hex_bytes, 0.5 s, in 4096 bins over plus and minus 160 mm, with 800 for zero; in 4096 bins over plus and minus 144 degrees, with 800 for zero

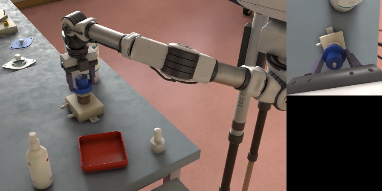R -208 738 1089, 0 100 1, 86 -1 50, 66. Camera 845, 0 59 81, 100 0 0

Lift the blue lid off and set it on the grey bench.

8078027EA7FD7FF78977F
